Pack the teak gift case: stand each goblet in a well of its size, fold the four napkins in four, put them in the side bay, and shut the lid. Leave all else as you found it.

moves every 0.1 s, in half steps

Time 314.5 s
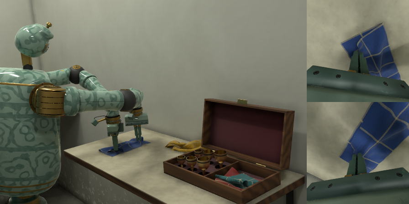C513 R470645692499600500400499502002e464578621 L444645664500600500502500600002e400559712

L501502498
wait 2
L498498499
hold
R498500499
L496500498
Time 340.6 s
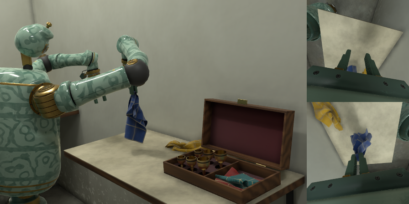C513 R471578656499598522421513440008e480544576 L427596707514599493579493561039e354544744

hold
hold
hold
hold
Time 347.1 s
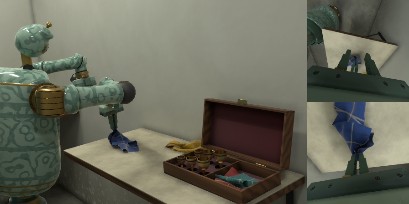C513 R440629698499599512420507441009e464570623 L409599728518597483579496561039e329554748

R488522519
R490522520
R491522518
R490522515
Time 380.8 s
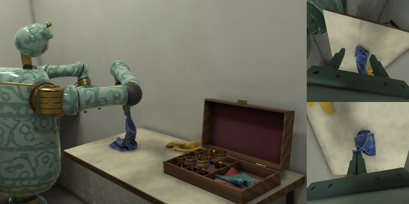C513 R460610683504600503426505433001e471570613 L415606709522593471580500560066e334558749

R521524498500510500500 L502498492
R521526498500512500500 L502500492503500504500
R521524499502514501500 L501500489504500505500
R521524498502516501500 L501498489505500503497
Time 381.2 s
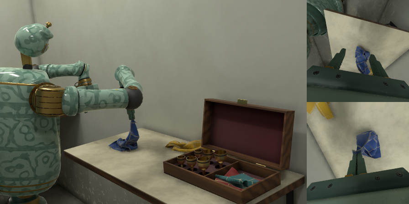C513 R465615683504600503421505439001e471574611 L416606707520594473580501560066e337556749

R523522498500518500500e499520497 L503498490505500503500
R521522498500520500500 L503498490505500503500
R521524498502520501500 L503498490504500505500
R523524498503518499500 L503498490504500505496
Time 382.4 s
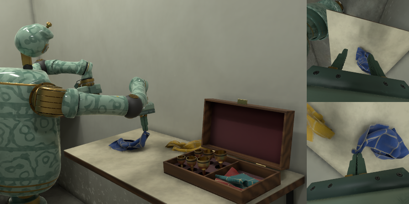C513 R480631683504600503402504481001e471582610 L418606701512598484580500560052e348550747

R520520497503522499500 L502498487504500505500
R521518498502522501500 L503498490504500505500
R519516498502522501500 L503498490504500505500
R516514499500518500500 L503498490504500502500
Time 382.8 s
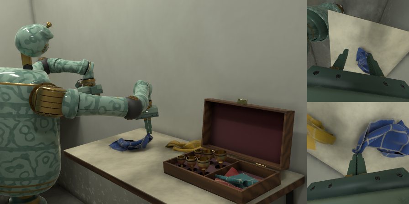C513 R484635683504600503400504497001e470583610 L419606699509599487580501560052e352548745

R510510498500512500500 L501498494504500502500
R505504498501508498500 L500498496
R503500499
hold
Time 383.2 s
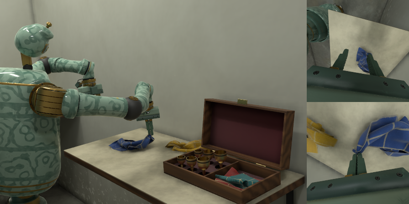C513 R485636682504600503400504502001e470584610 L419606698508599488580500560052e354547745

hold
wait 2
L501502498500496500497
L504504497501492498500
L510508494499486497500
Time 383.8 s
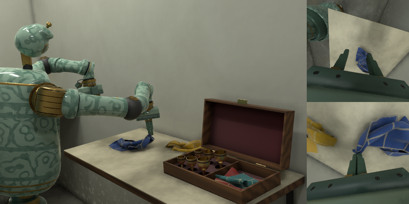C513 R485636683504600503400504502001e470584610 L419606698509599489578500562049e354547745

L513512491499480497500
L517516489499476497500
L521516486500472496500
L521518486498470495500
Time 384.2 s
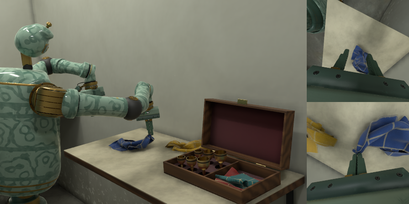C513 R485636683505600503400504502001e470584610 L423609696513599490566499575049e358548744

L520518488498470495497
L520518488500470496500
L520518488500470496500
L521518486498470495500
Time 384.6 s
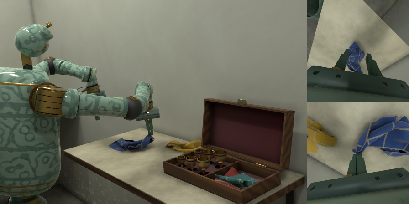C513 R485636682505600503400504502001e470584610 L428614693518598493548497588046e362548742

L522518489498470495500
L522518489498470495500
L520518488500470496497
L520518488500470496500
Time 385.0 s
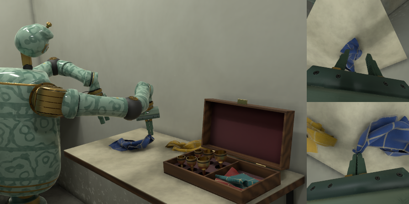C513 R485636683505600503400504502001e470584610 L432618691522597497527497596045e367549740

L520518488498470495500
L520518488497470496500
L520518488497470496500
L520518488500470496500
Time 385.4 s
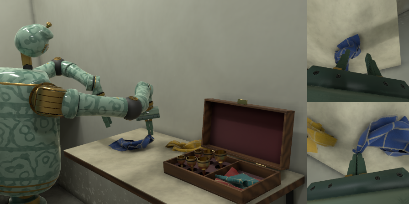C513 R485636683505600503400504502001e470584610 L437622688525597501504498600043e373549737

L520518488500470496500
L520518488498470495500
L520518488498470495497
L519516489500470496500
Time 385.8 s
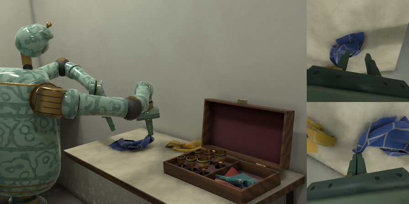C513 R485636682505600503400504502001e470584610 L441626686527596507482498598040e380550733

L519516489500470496500
L519516489500472496500
L514514489499478497500
L510508494499484497500
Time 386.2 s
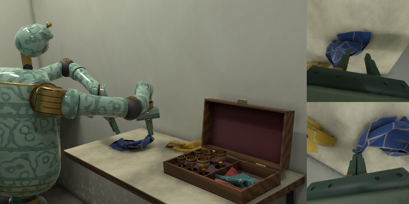C513 R485636682504600503400504502001e470584610 L445630684528595512462499593040e386551728

L505504496499490497500
L501502498
hold
hold
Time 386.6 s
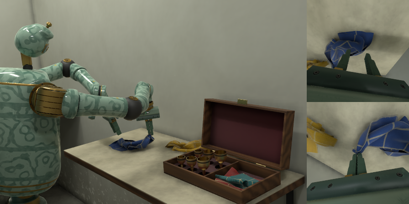C513 R485636682504600503400504502001e470584610 L446631684528595513458500591040e386551727

hold
L500500500500498500500
L499504502
L500508504499494502500
L502512505499492502497
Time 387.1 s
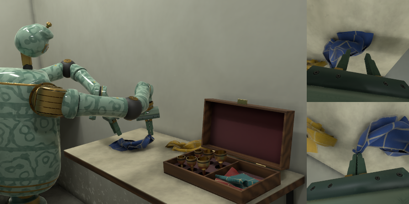C513 R485636682504600503400504502001e470584610 L446632684527595513455500589040e387552727

L501514507498490504500
L501516507498490504500
L503518508499492502500
L502520505499494502500
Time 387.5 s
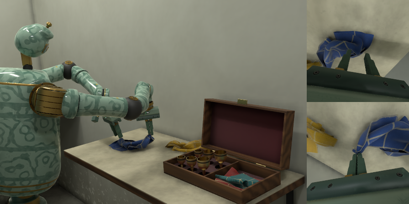C513 R485636682504600503400504502001e470584610 L447636686524596514449500586037e388554727

L501520503
L500520500
L498520499
L498520499
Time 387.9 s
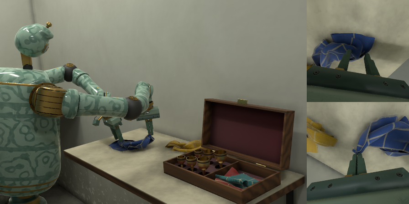C513 R485636682504600503400504502001e470584610 L447641686523596514449500586037e388557726

L500520500
L498518499
L498518499
L500516500
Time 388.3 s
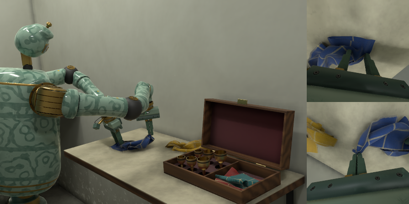C513 R485636682504600503400504502001e470584610 L447645686523596514449500586037e389560726

L500510500
L498504499
L498502499
hold
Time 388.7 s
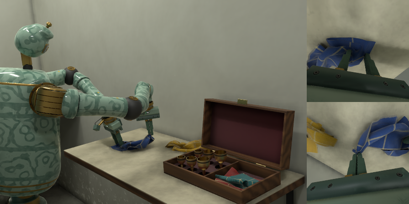C513 R485636682504600503400504502001e470584610 L447646686523596514449500586037e389561726

hold
hold
L500500500500500500495
L500502500500500500490
hold
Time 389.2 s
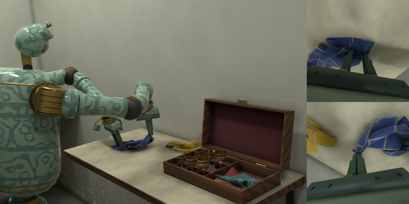C513 R485636682504600503400504502001e470584610 L447646686523596514449500586027e389562726

hold
L500498500501500498495
hold
L498500499500500500500
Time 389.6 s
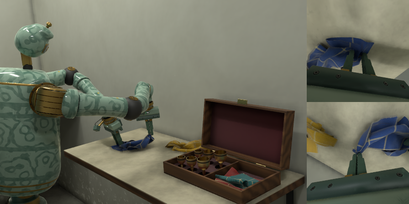C513 R485636682504600503400504502001e470584610 L447646686524596514449500586022e389562726

L498500499
L498500499500500500495
hold
hold
L500498500
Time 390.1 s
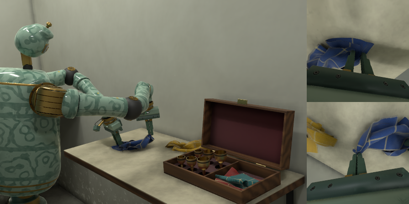C513 R485636682504600503400504502001e470584610 L447647686524596514449500586017e389562726

L500498500500500500495
hold
hold
hold
L498500499500500500494
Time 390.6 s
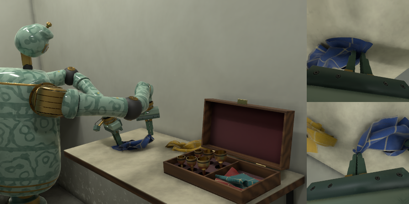C513 R485636682504600503400504502001e470584610 L447646686524596514449500586013e389562726

L498500499500500500494
hold
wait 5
L500496500
R498496499 L501494498
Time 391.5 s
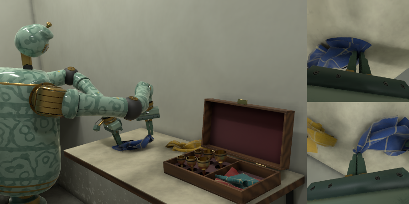C513 R485636682504600503400504502001e470584610 L447646686524596514449500586009e389562726

R499494497 L501488498
R499492497 L498484499
R499490497 L498480499
R497488496 L498478499
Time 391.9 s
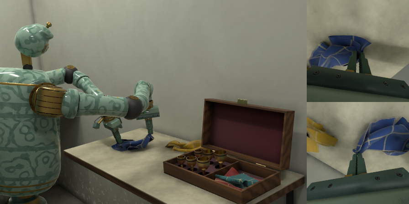C513 R485634682504600503400504502001e470583610 L447643686524596514449500586009e389560726

R498488495 L500476500
R498488495 L500476500
R497488496499498502500 L499478502499506502500
R496488495 L501480503498512504500
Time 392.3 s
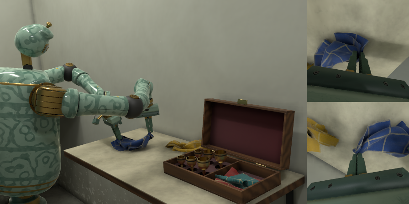C513 R485632681504600503400504501001e471582609 L447638687524596513451500587009e388557727

R496488494499498502500 L500480504498516504500
R499488493499496502500 L500480504500516504500
R499488493499496502500 L500482504500516504500
R499488493499496502500 L502482505499518502500
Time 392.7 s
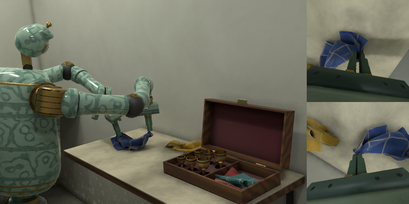C513 R485630680503600502400503499001e472581608 L447634688522597510462499593009e386555728

R497488492 L502480505499518502500
R497488492499496502500 L500480504500518504500
R497490492 L500480504500516504500
R499490493497496501500 L500480504498516504500
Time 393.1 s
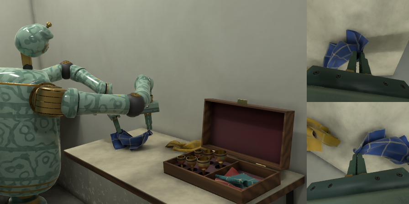C513 R485628678501600502400502496001e473580606 L448630689521598506474499597009e384554730

R498488495 L500480504498518504500
R496488494499496502500 L500480504498518504500
R497488492 L500480504500516504500
R499488493499496502500 L500482504501516503500
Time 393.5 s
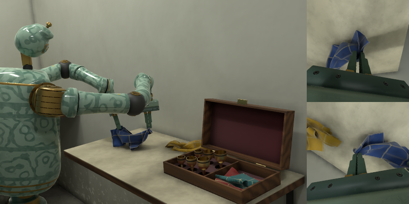C513 R484625677501600501400501494001e474579606 L448626690519598503487500599009e382553731

R499490493 L500484504499516502500
R498492495499498502500 L500486504499514502500
R497494496 L501488503499510502500
R499494497
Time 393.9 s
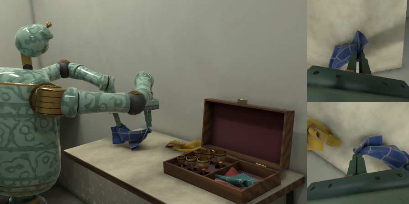C513 R484624676500600500400500492001e474578605 L448624691518598500496500600009e381553732

L498496499499502502500
hold
R498500499
L500500500
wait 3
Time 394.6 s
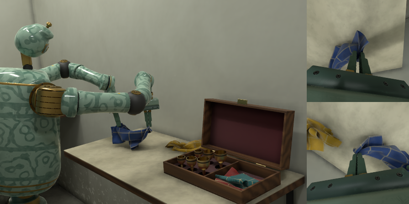C513 R484624676500600500400500492001e474577605 L448624691517599500497501600009e381553732

L498498499500500500504
hold
L500498500501500498523
hold
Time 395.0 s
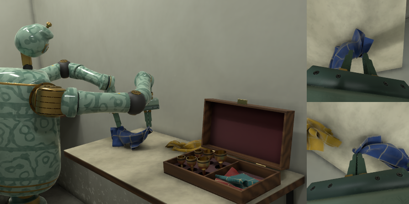C513 R484624676500600500400500492001e474577605 L448624691517598500497500600036e381552732

R496490498500502500500 L495496502501504498500
R490474497501506498500 L488490505500514496500
R484464496502510496500 L485484508500520491500
R482460495501510498500 L482482509501520489500
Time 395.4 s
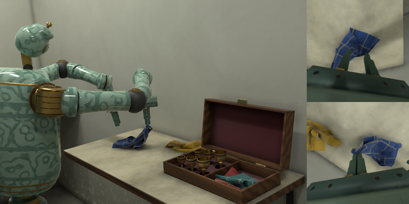C513 R482619676501600501400501496001e475575604 L446622692521598499505500600036e378553735

R485462494501510498500 L483482507501520489500
R487462495501512498500 L485482508500522491500
R485462494503512499500 L485484508500522491500
R484460496503512499500 L485484508500520491500
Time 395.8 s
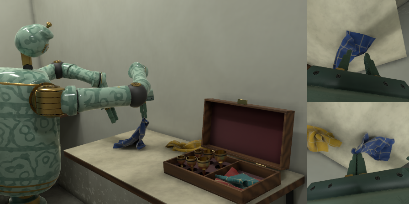C513 R479611675502600502400502504001e476569603 L443618694528596495520499598036e370553739

R485462494501512498500 L483484507500520491500
R485462494501510498500 L483482507500522491500
R484462496501510498500 L483484507500522491500
R484462496501512498500 L485484508499520488500
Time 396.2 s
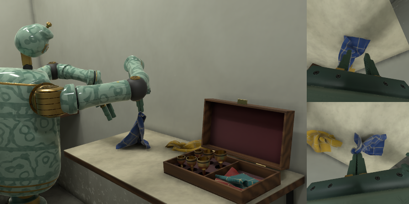C513 R476603674504600503401503512001e477562602 L440615695533594491536497593036e363555743

R485462494503512499500 L484486510499520488500
R485462494503510499500 L482488509500520491500
R484462496501510498500e498476499 L482488504498520490500
R482462495501512498500 L482490504495518488500
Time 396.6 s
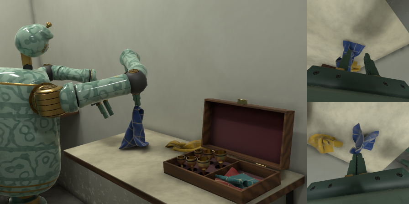C513 R473595673505600503402504520001e477556601 L436612697539591485549494587036e355557746

R481464497503512499500 L484494505489516486500
R482466495503512499500 L485496503486512484500
R482466495503512499500 L486496502484510483500
R482466495503512499500 L486498502481510484500
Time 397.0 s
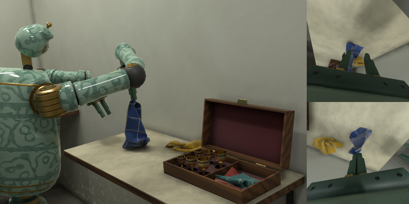C513 R469588672507600505404505529001e476550600 L433611698547584472556496583036e344563748

R482468495503512499500 L483500503481512484500
R482468495503512499500 L481500502481512484500
R482466495503512499500 L481500502482512482500
R482466495502512501500 L483502503482512482500
